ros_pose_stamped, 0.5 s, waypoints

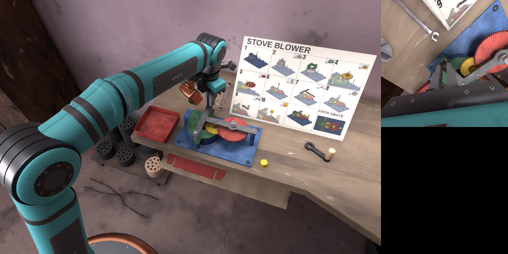R 772 21 905, 0 1 -100, -24 -97 -1, 12. Camera 235 -382 1583, 45 44 -77, 63 -78 -7
pose: {position: {x: 0.7719, y: 0.0210, z: 0.9045}, orientation: {x: -0.992, y: 0.123, z: 0.001, w: 0.004}}
gripper: {position: 0.0118}

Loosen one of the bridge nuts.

pose: {position: {x: 0.7728, y: 0.0203, z: 0.9051}, orientation: {x: -0.987, y: 0.162, z: 0.002, w: 0.001}}
gripper: {position: 0.0268}
